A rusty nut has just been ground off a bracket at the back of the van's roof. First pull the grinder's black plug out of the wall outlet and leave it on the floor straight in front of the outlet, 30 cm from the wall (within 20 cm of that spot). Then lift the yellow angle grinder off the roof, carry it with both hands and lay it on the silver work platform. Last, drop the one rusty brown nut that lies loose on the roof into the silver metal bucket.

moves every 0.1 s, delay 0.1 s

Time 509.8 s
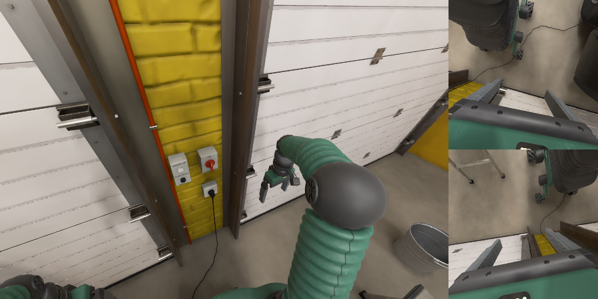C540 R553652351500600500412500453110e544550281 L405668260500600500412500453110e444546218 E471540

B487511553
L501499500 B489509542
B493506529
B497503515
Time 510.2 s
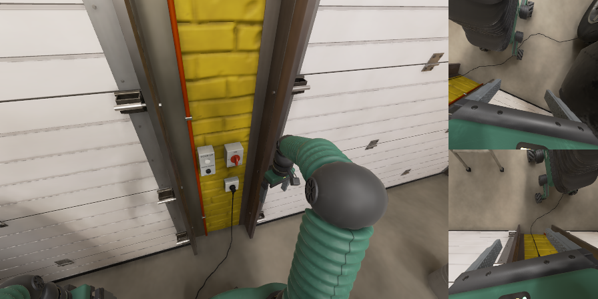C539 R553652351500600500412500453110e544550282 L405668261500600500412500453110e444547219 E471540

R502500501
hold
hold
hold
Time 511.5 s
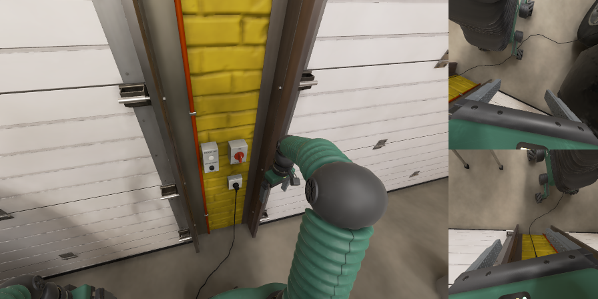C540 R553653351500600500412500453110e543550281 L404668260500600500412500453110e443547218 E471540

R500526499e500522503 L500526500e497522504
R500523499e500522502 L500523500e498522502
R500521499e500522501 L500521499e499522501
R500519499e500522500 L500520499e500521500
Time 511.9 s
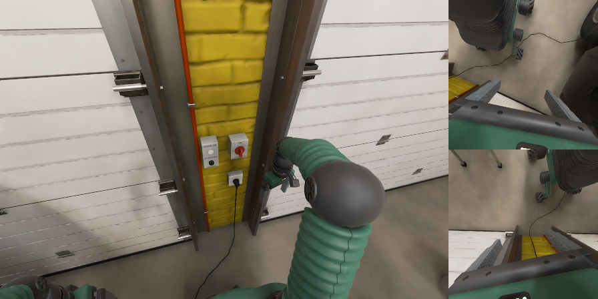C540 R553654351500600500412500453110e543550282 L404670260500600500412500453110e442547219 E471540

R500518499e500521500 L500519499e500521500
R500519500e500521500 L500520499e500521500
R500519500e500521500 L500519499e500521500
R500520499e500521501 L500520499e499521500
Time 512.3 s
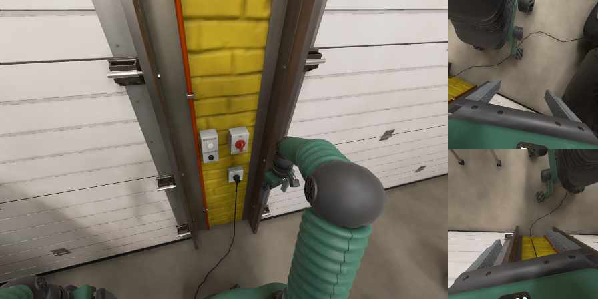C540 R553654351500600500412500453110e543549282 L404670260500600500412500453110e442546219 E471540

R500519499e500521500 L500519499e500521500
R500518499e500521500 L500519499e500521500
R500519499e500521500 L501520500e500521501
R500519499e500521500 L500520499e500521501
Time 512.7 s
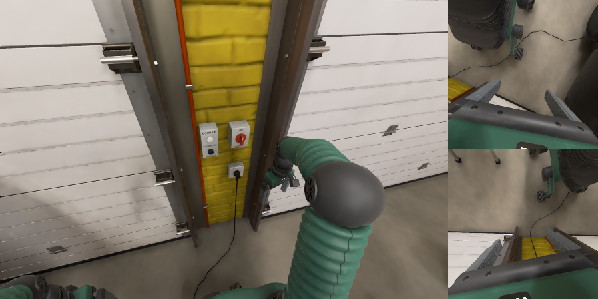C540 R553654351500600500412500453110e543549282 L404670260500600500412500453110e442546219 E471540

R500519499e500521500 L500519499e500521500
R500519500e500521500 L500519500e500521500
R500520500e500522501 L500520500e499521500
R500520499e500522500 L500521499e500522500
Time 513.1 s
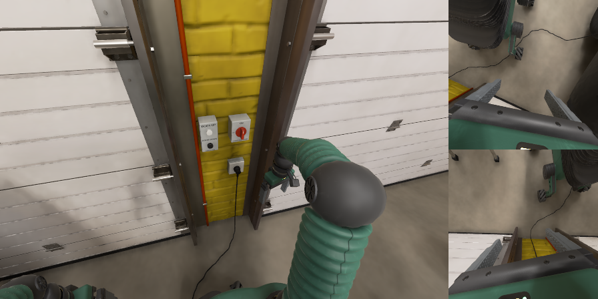C540 R553654351500600500412500453110e543549282 L404670261500600500412500453110e442546219 E471540

R500520499e500522500 L500521499e500522500
R500519499e500522500 L500519499e500522500
R500520499e500522501 L500520499e500521500
R500520499e500522501 L500521499e500521501
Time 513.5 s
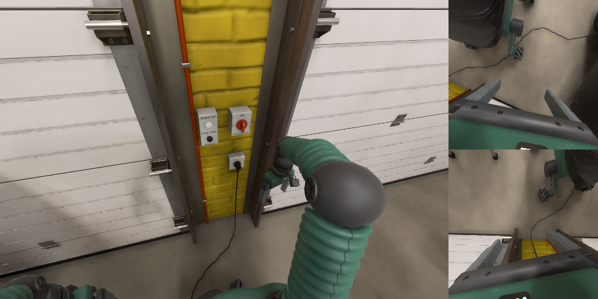C540 R553654351500600500412500453110e543549282 L404669260500600500412500453110e442546219 E471540

R500519499e500521500 L500520499e500521500
R500518500e500521500 L500518500e500521499
R500516500e500521499 L500516500e502521498
R500512499e500519498 L500512499e503519497
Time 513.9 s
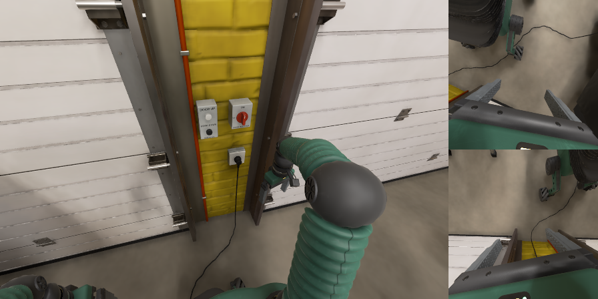C540 R553654351500600500412500453110e543549282 L404669260500600500412500453110e442546219 E471540

R500507499e500512498 L500507499e502512498
hold
hold
L500500500
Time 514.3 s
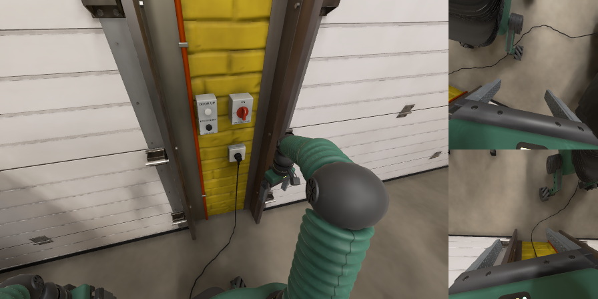C540 R553652351500600500412500453110e543550281 L404667260500600500412500453110e443547218 E471540

hold
hold
hold
R491494510506502502460
R481489521511504504460
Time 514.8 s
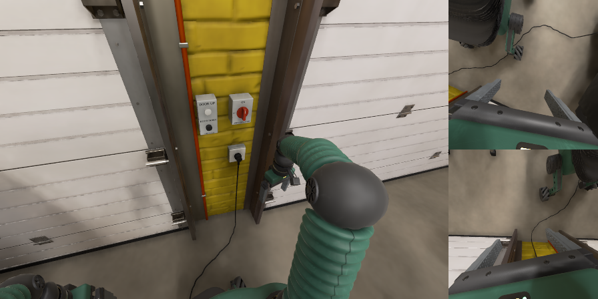C540 R552652351500600501412500453110e543550280 L404668261500600500412500453110e443547218 E471540

R475484528515505506460
R472482532517506507470
R471482533518507507500
R470482533518507507500
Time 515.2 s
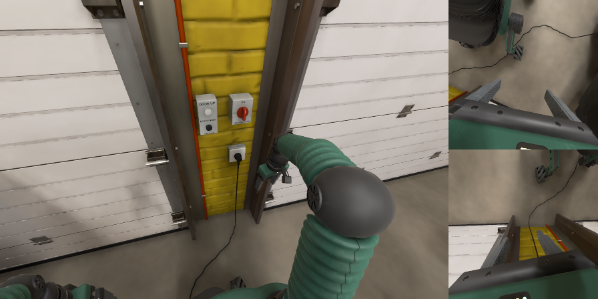C540 R544647362493598519409502459061e542549277 L404668261500600500412500453110e443547218 E471540

R471481533518506507500
R471480533518506507500
R472481532518506507500
R475482529516506506500 L500499499
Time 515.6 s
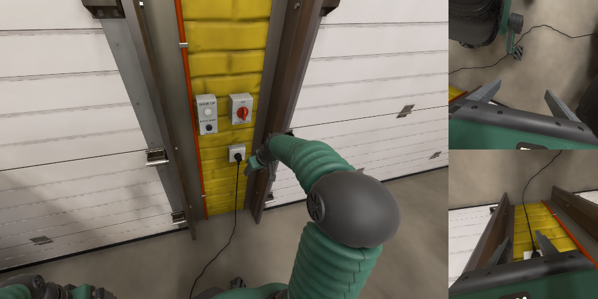C540 R530639378487588546405502470060e540548274 L404668261500600500412500453110e443547218 E471540

R479485524514505505500
R484488518511503504500
R491493510506502503500
R497496503
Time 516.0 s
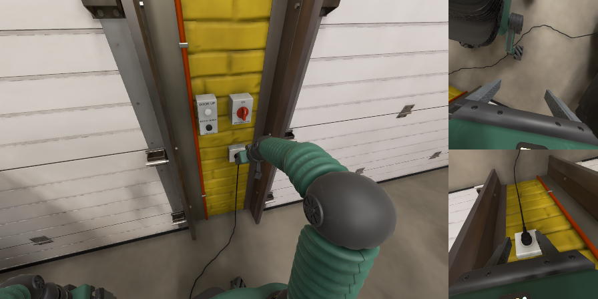C540 R522634387485577562403500476060e539548275 L405668260500600500412500453110e443547218 E471540

R500498500501500500500
hold
hold
R498506506500500500486
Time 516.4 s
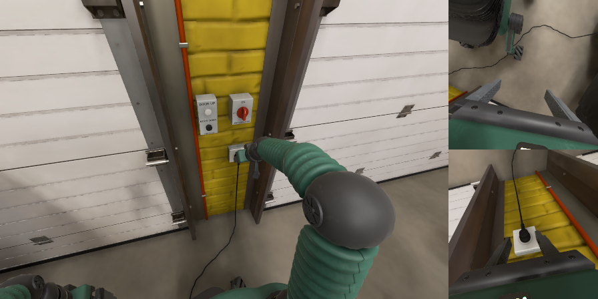C540 R522634387485577563403500476060e539548274 L405668260500600500412500453110e443547218 E471540

R496513513
R496517517
R496517516
R495514514
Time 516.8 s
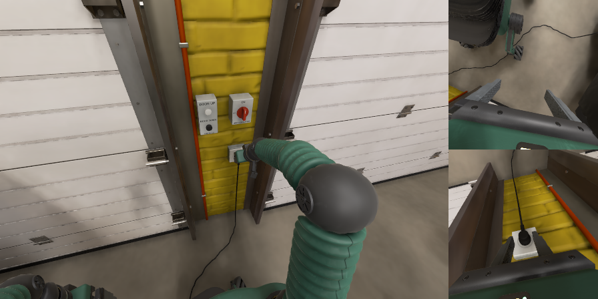C540 R521640393485577562403500477046e538551283 L405668260500600500412500453110e443547218 E471540

R496512512
R498506507
R500502502
hold
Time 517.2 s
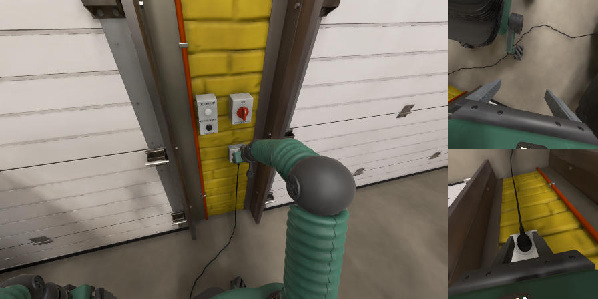C540 R519644397485577562403500476046e538553287 L405668260500600500412500453110e443546218 E471540

R500498499500500500460
R500498499500500500460
R500498499501500500462
hold
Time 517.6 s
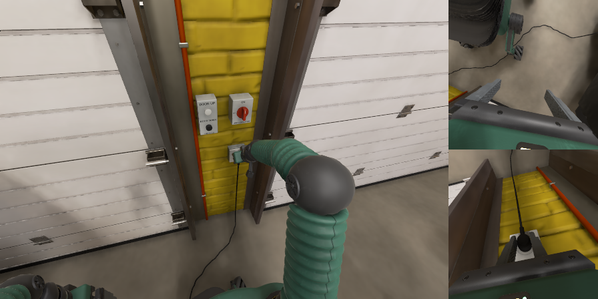C540 R519644397485577562403500477032e538553287 L404668260500600500412500453110e443547218 E471540

hold
hold
R501498495
R502498491
R503498486
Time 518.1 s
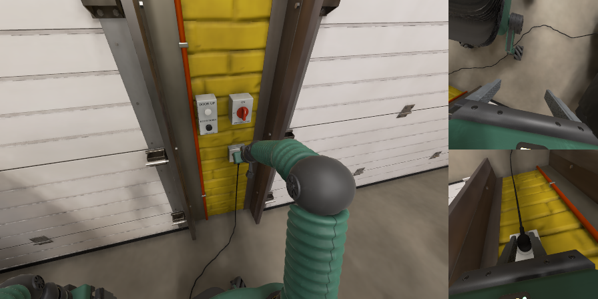C540 R519644397485576564403500477031e538552286 L405668260500600500412500453110e443546217 E471540

R504498482
R504498481
R504498485
R504498485
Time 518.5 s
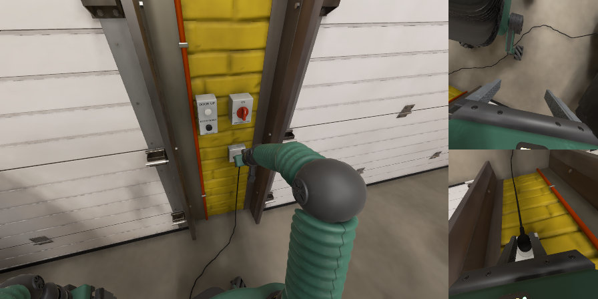C540 R521644391485576563403500476031e539550282 L404668260500600500412500453110e443547218 E471540

R505498482
R506498476
R506498474
R504498482
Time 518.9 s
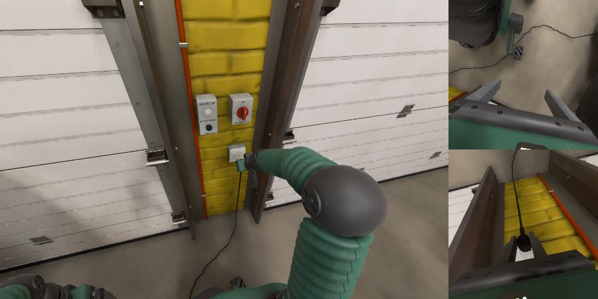C540 R522644385485576563403500476031e540549277 L405668260500600500412500453110e443547218 E471540

R502499493
hold
hold
hold
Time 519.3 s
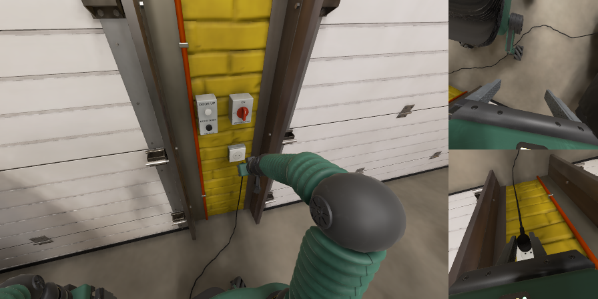C540 R523645380485576563403500476031e541548273 L405668260500600500412500453110e443547218 E471540

hold
hold
R501496499
hold
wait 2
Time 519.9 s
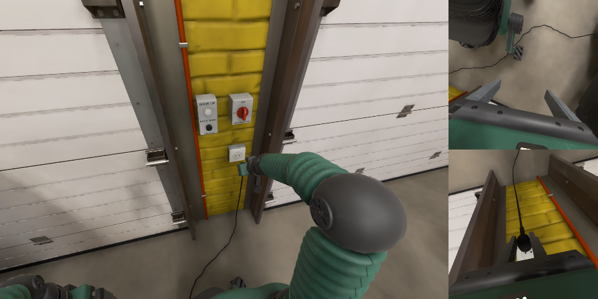C540 R524644380485576563403500476031e541548273 L404668260500600500412500453110e443547218 E471540

R502514497498494498500
R505532494496489496500
R507545492495485496500
R508548491495484495500
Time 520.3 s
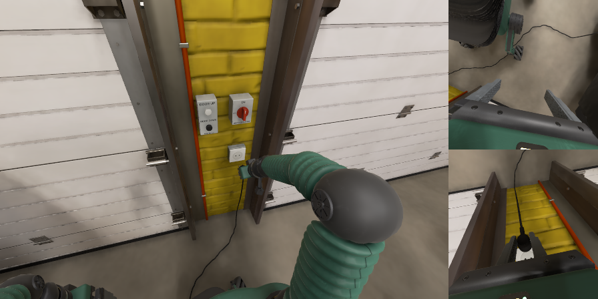C540 R525653379482579558406503466031e547550281 L405668260500600500412500453110e443547218 E471540

R508549490494483495500
R508549490494482494500
R508549490494482494500
R509549490495483494500
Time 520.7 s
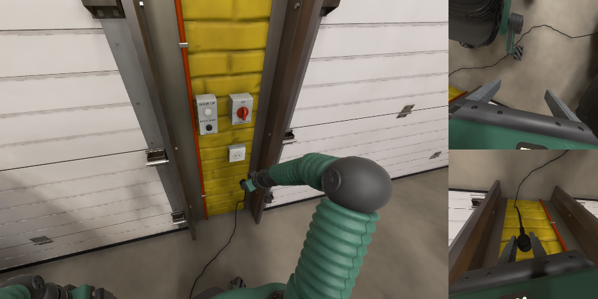C540 R528672376475585547416505446031e556557291 L404668260500600500412500453110e443547218 E471540

R508549490495483494500
R509549490494483493500
R508549490494483493500
R508550490495483494500
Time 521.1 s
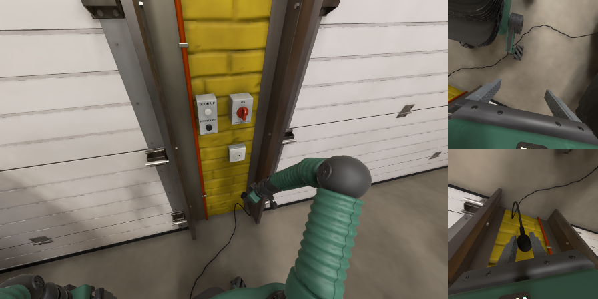C540 R531693372473590533433507426031e563568305 L404668260500600500412500453110e443547218 E471540

R508551490495483494500
R508552491495484493500
R507553491495484493500
R506553491495485494500
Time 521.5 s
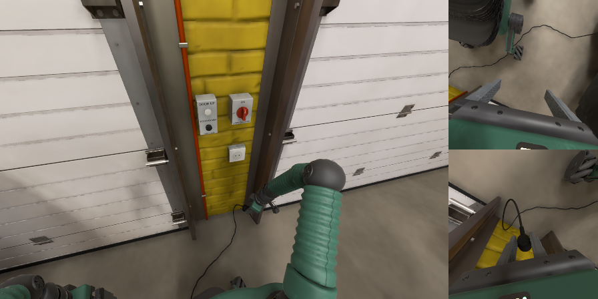C540 R534716368474595519453505412031e563583317 L404668260500600500412500453110e443546218 E471540

R505553491496486494500
R503553491497487494500
R501554492498489494500e480545518
R500554493498491494500
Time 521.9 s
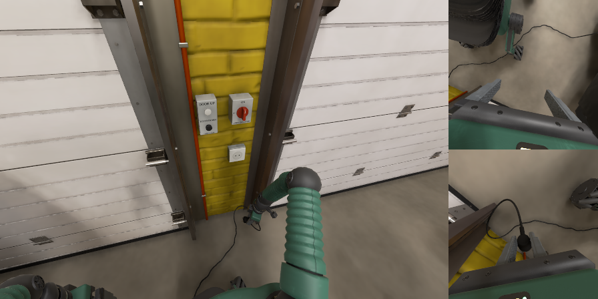C540 R537742364481598506475501403031e558607328 L404668260500600500412500453110e443546218 E471540

R497552493499493495500
R494550494499495495500
R494544495500496496500
R495538496501496497500
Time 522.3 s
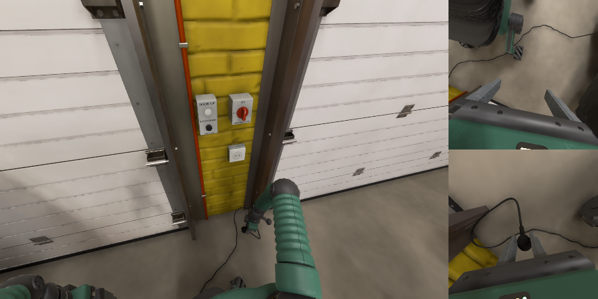C540 R535765361487599501485499401031e549626332 L404668260500600500412500453110e443547218 E471540

R496530497501497498500
R497524498500498498500
R498520499
R498520499501499499500
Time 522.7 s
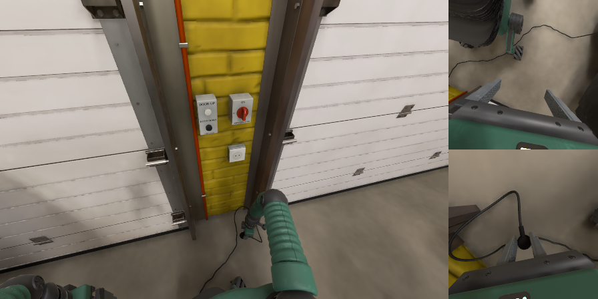C540 R534777360490600501489500401031e546636331 L404668260500600500412500453110e443546218 E471540

R499519500
R499517500
R500509500500500500500
hold
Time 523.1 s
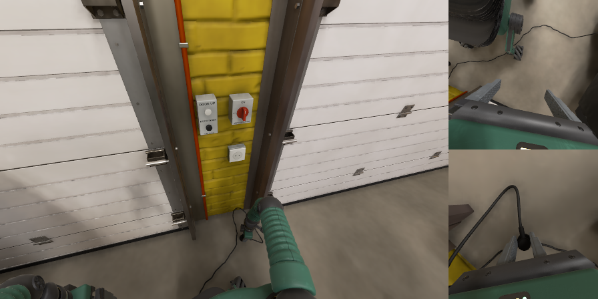C540 R533785359491600501489500401031e544645329 L405668260500600500412500453110e443547218 E471540

hold
hold
hold
R500499500500500500531
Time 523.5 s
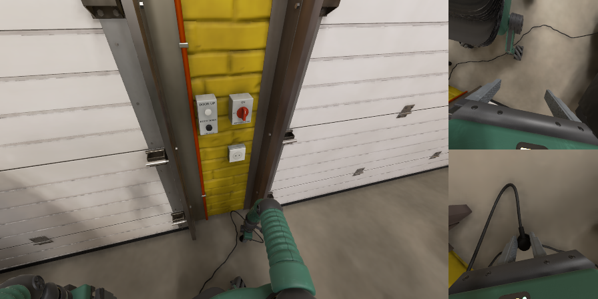C540 R533786359491600501489500401031e544646329 L405668260500600500412500453110e443547218 E471540

hold
hold
hold
hold
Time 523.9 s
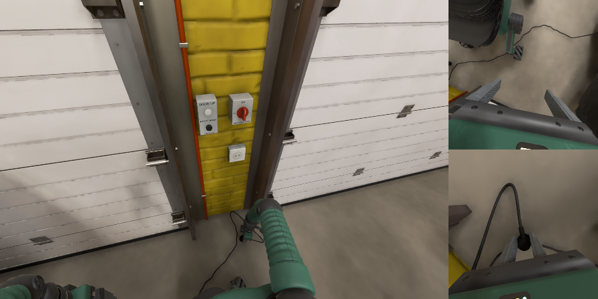C540 R533786359492600501489500401038e544646329 L405668260500600500412500453110e443547218 E471540

R500498500
hold
hold
R500495500 L500497501
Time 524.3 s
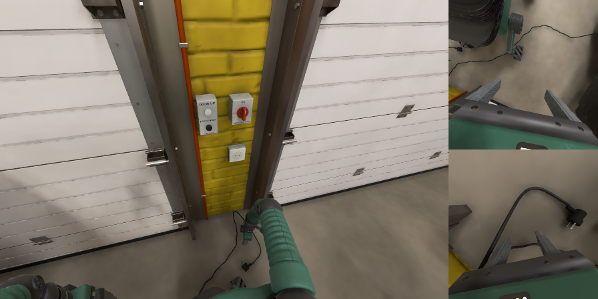C540 R533786359491600501489500401062e544646329 L404668260500600500412500453110e443547218 E471540

R500480500 L499486511502500501500
R500463500 L499474523503500501500
R499450500501501500500 L498464531504500502500
R498444499500502501500 L498460536504500502500
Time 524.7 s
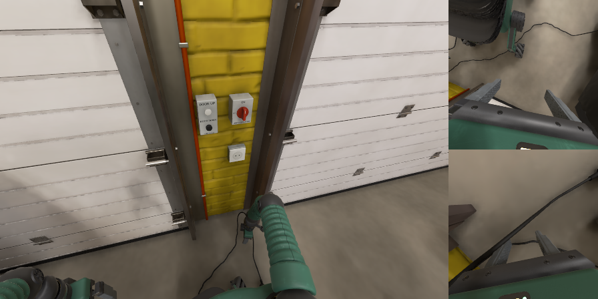C540 R533779360491600501489500401062e544638331 L404663265499600502412500453110e445546217 E471540

R497441498500505501500 L498457537505500502500
R496441498500507501540 L498457537505500502500
R494441497500509501540 L499456536505501503500
R493441496500510502540 L501455535505502503500
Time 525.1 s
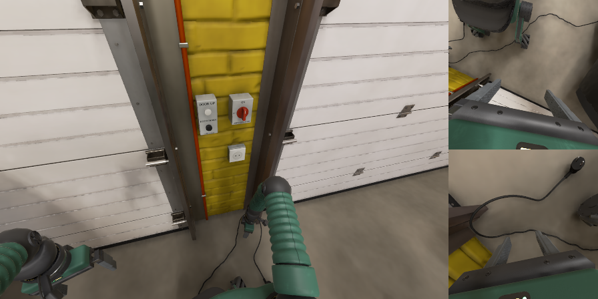C540 R532756359491600503483502402064e545614331 L403646280496600508412500453110e447546216 E471540

R492441496500511502531 L503453532506502502500
R493441496500512502500 L505451529507502502500
R493441497501512502500 L507449525508503503500
R493441497501512502500e491452473 L509448523508504503500
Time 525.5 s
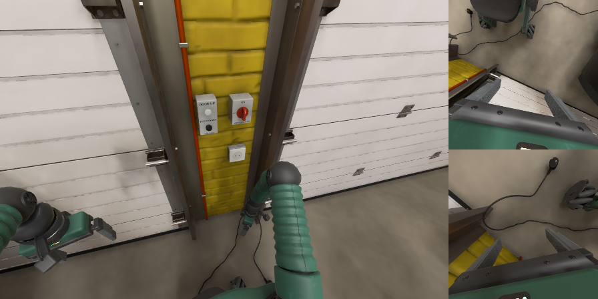C540 R529729358489599507465502406110e544586322 L405624295492598517411500455110e449546215 E471540

R492441496501512502500 L511447520508505503500
R491441496500513502500 L513448517508506503500
R492441496500513502500 L515447514508506503500
R493441497501513502500 L516446513508506503500
